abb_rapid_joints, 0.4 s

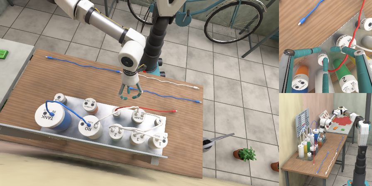R joints 107 64 -116 126 80 -70 60, 529 -281 170, 17 3 -99, 98 4 17, 30, tips 0 -21 199, 19 11 199, -18 10 200. Torso joints 369. Base. Camera 809 -358 909, -36 17 -92, 13 98 13
MoveAbsJ [107.5,64.1,-116.5,125.6,80.1,-70.1,59.9], vmax, fine, tool0;
g_MoveTo 29.7;
Set_thumb [0.0,-21.1,199.1];
Set_index [18.9,11.0,199.4];
Set_middle [-18.0,10.5,199.9];
Set_torso [368.5];
Set_base [0.0,0.0,0.0];

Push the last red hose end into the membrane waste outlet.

MoveAbsJ [106.6,51.2,-113.2,117.4,94.1,-72.9,79.6], vmax, fine, tool0;
g_MoveTo 30.0;
Set_thumb [0.0,-20.4,199.2];
Set_index [18.9,11.1,199.4];
Set_middle [-17.6,10.1,199.7];
Set_torso [366.5];
Set_base [0.2,0.0,0.0];
